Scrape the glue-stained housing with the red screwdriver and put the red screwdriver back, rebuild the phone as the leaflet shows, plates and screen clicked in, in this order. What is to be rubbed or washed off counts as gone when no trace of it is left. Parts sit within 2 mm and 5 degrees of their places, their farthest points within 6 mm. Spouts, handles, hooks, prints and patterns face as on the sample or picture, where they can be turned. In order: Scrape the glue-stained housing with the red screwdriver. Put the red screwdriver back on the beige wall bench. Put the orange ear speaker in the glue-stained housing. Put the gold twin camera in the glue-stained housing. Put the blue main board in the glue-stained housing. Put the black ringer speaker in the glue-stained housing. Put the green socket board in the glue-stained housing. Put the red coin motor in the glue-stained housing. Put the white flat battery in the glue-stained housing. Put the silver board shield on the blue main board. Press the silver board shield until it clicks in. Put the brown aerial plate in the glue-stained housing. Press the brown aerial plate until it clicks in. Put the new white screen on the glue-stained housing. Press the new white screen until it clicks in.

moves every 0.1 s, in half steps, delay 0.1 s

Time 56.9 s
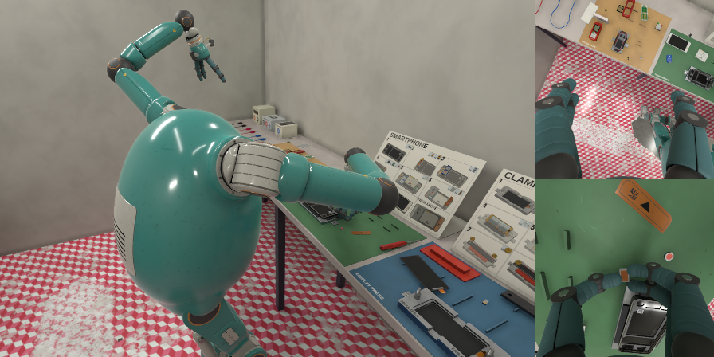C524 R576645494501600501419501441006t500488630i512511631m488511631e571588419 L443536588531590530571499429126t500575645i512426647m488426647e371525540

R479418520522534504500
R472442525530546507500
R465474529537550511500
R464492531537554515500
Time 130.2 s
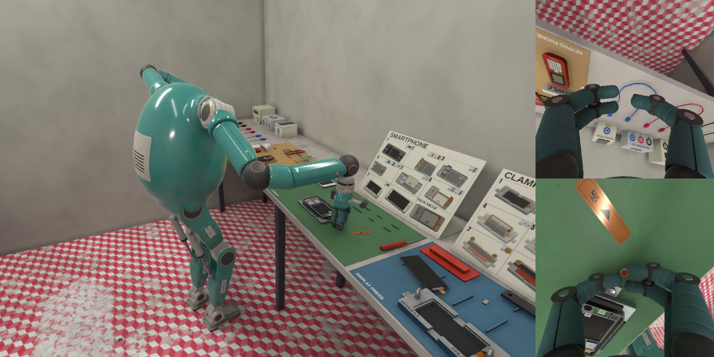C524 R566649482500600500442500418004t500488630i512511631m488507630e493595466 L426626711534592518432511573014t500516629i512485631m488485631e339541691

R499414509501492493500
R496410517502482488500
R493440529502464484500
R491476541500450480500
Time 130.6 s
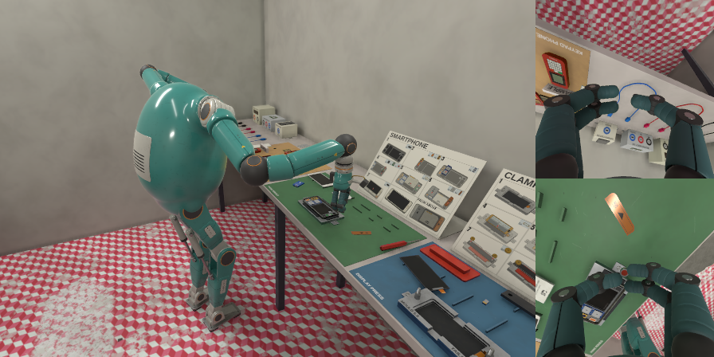C524 R565633486508600501455505411004t500488630i512511631m488507630e490590462 L426626711535592518432511573014t500516629i512485631m488485631e339541691

R490496550499442487500
R492500553497438497500
R495510554494440511500e531474507
R494524548493446518500
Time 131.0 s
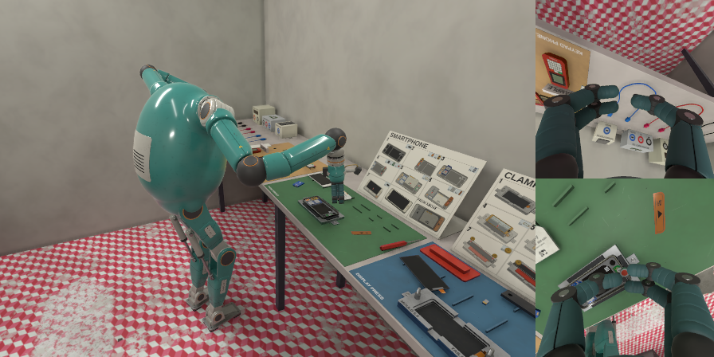C524 R563634498508600502503502400004t500488630i512511631m488507630e491588462 L426626711534592518432511572014t500516629i512485631m488485631e339541691

R495548530494466516500
R498564516498482510500
R498554505
R498534501
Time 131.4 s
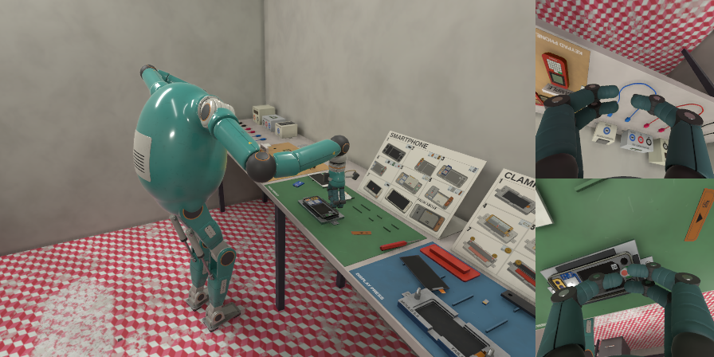C524 R562644501501600500516500401004t500488630i512511631m488507630e496589465 L426626711534592518432511572014t500516629i512485631m488485631e339541691

R500516500
hold
R500500500
hold
R500502500
R500506500
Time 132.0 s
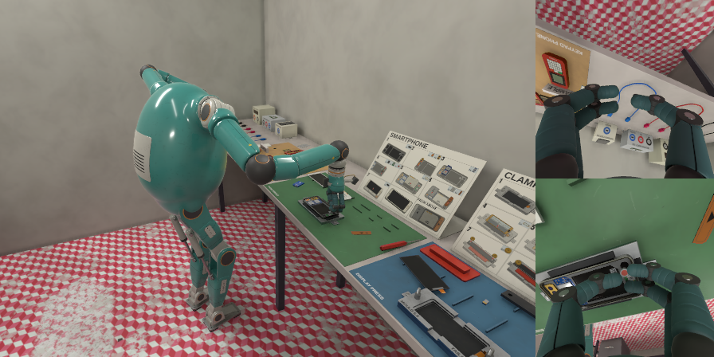C524 R562646501502600501515500401004t500488630i512511631m488507630e495591465 L426626711534592518432511573014t500516629i512485631m488485631e339541691

R500512500499500498500
R500516500
R500516500
R500510500
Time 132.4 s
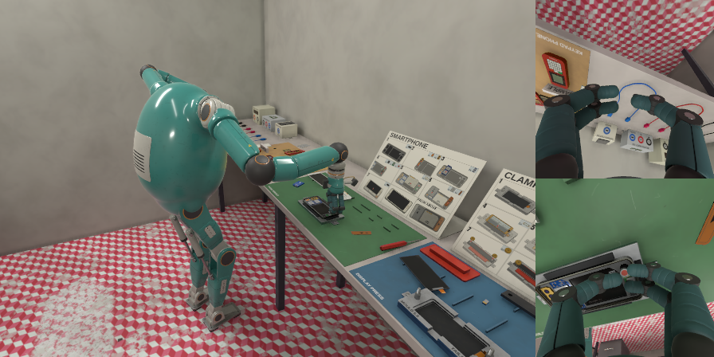C524 R563649501502600500515500401004t500488630i512511631m488507630e495592466 L426626711534592518432511573014t500516629i512485631m488485631e339541691

hold
hold
R498502501
R498504501
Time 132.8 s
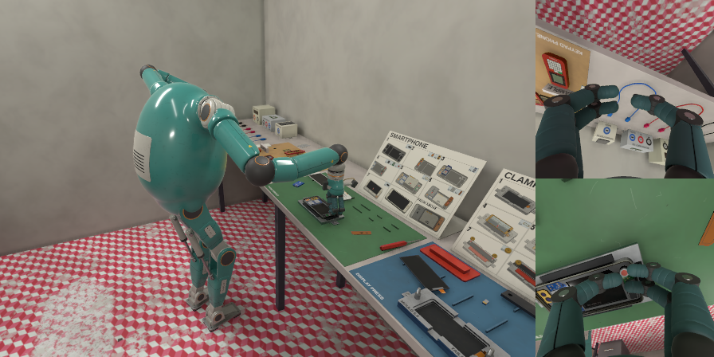C524 R563650501503600500515500401004t500488630i512511631m488507630e495592466 L426626711534592518432511573014t500516629i512485631m488485631e339541691

R498504501499500503500
hold
hold
R500502500i500497499
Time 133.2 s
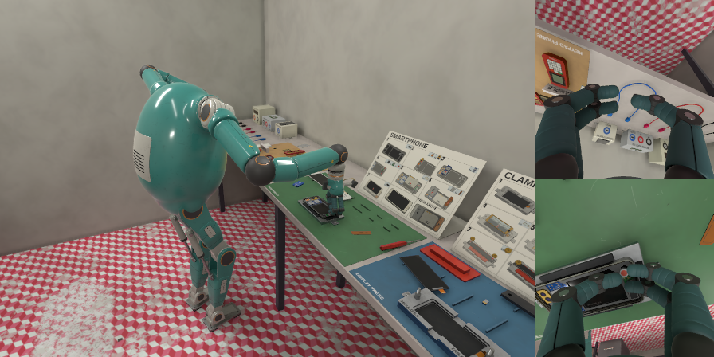C524 R562650501502600500515500401004t500488630i512511630m488507630e495592466 L426626711534592518432511573014t500516629i512485631m488485631e339541691

Rt500501500i500499500
Rt500499500i500501500m500501500
Rt500498500i500502500m500503500
Rt500497500i500503500
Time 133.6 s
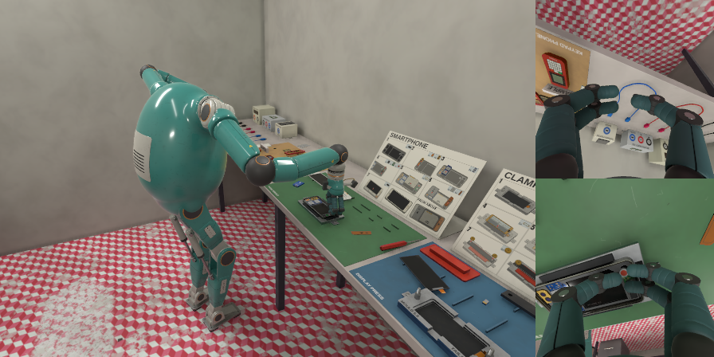C524 R562650501502600500515500401004t500487630i512511630m488507630e495592466 L426626711534592518432511573014t500516629i512485631m488485631e339541691

hold
Ri500503501
Ri500503501
hold
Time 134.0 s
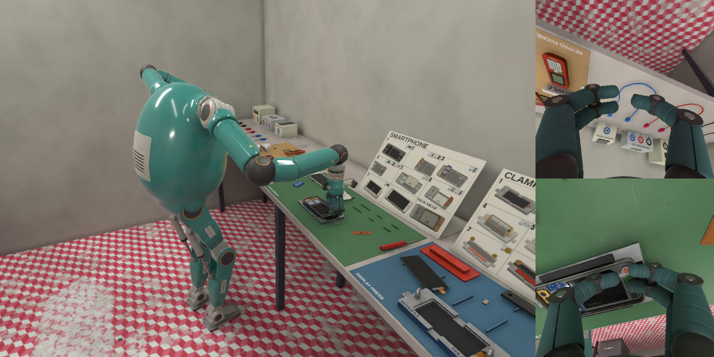C524 R562650502501600500515500401009t500485630i512513630m488509630e495592466 L426626711534592518432511573014t500516629i512485631m488485631e339541691

hold
R500494500i500503502
R500484500
R500466500i500500501m500503501
R502450499t500501500i500498500
R502444499t500501499
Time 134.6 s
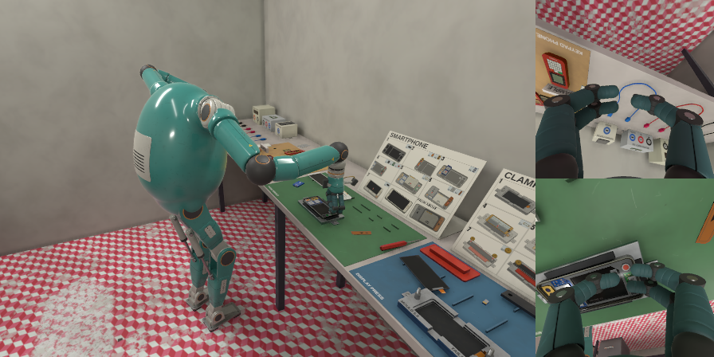C524 R562645501501600500515500401011t500485630i512515631m488511630e496589465 L426626711534592518432511573014t500516629i512485631m488485631e339541691

R500448500m500502500
R500460500
R500474500m500501500
hold
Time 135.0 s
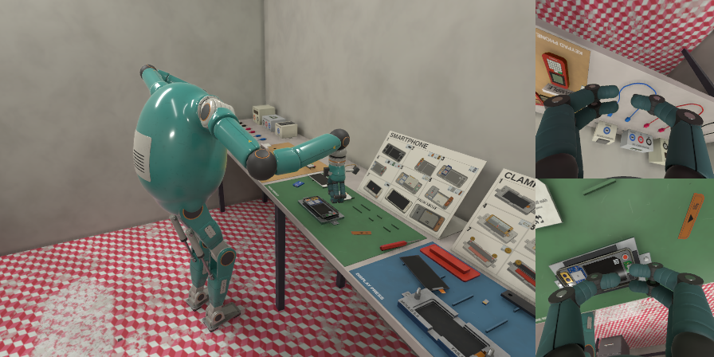C524 R562635502502600500515500401010t500486629i512513631m488513630e497586464 L426626711534592518432511573014t500516629i512485631m488485631e339541691

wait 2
R500500500
Rt500500501
Rt500493507i500507506m500507507
Rt500475516i500525515m500526516
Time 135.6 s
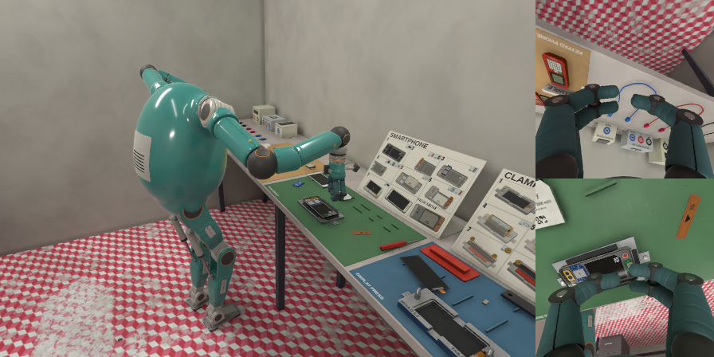C524 R562634501501600500515500401013t500484631i512515632m488514632e497586464 L426626711534592518432511573014t500516629i512485631m488485631e339541691

Rt500455517i500541517m500541517
Rt500450508i500547509m500547509
Rt500464500m500533501
Rt500481497i500522497m500522497
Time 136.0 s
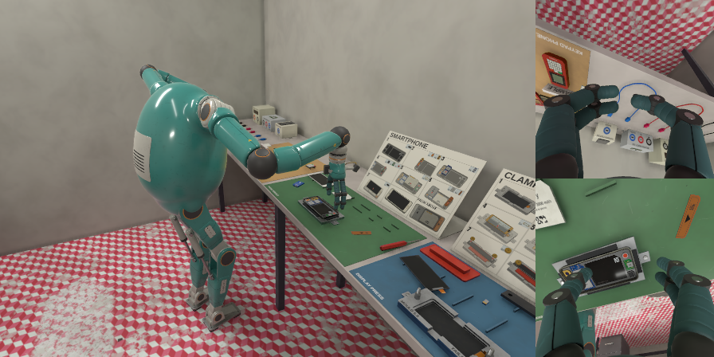C524 R562634501501600500515500401115t500432647i512563649m488564649e497586464 L426626711534592518432511573014t500516629i512485631m488485631e339541691

hold
hold
hold
R502494504503496497500t500507500i500493500m500493500
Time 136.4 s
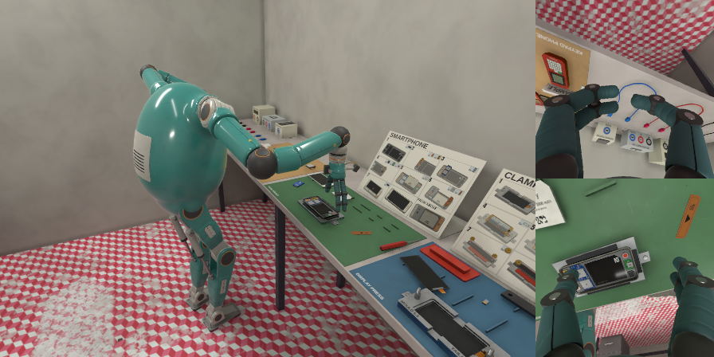C524 R562634501501600500515500401126t500425646i512574646m488574646e497586464 L426626711534592518432511573014t500516629i512485631m488485631e339541691

R505490507503488492500t500512500i500488500m500488500
R509492516506476484500t500511500i500488500m500488500
R512496528509464475500t500509500i500489500m500489500
R515498535508454468500t500507500i500489500m500489500
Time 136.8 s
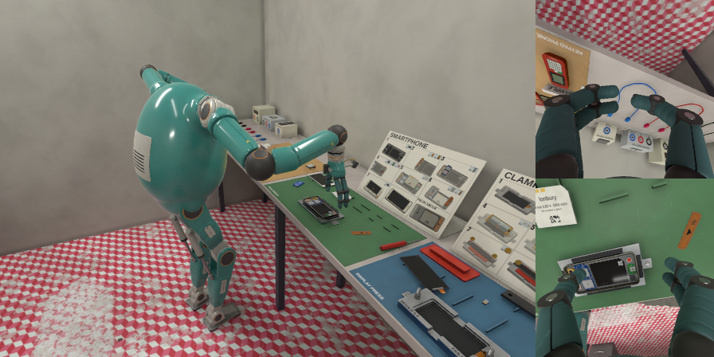C524 R564632505513599505532501405105t500438646i512560647m488560647e494588463 L426626711534592518432511573014t500516629i512485631m488485631e339541691

R519500540505448465500t500506500i500489500m500489500
R521502545502444464500t500506500i500489500m500489500
R522502547499442466500t500506500i500489500m500488500
R524500546493440473500t500507500i500489500m500488500
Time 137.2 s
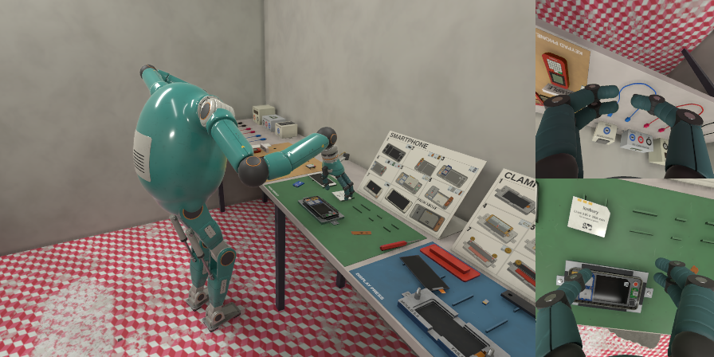C524 R569632515533593516566490426083t500446646i512546647m488546647e489592462 L426626711534592518432511573014t500516629i512485631m488485631e339541691

R527500549487438479500t500508500i500488500m500488500e525484507
R529500553481436491500t500509500i500495500m500495500
R526500552476436499500t500509500i500495500m500495500
R526500552473440509500t500509500i500496500
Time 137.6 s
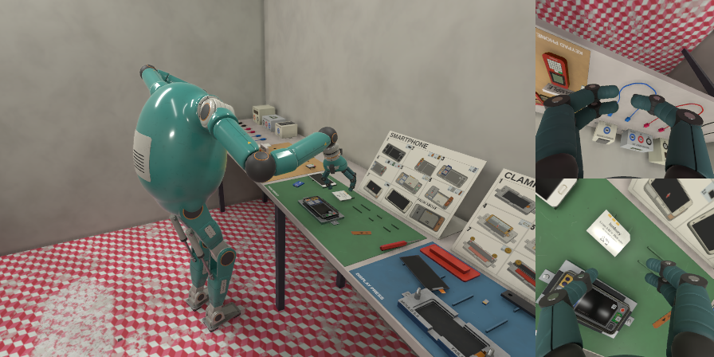C524 R575632526532593519591475467064t500456646i512537647m488536647e499586466 L426626711534592518432511573014t500516629i512485631m488485631e338541691

R525500550472442516500t500509500
R526500546472446521500t500502499i500497499m500497499
R523502540473450524500t500501500i500499500m500499500
R519516535478456525500t500502499i500499500m500499500
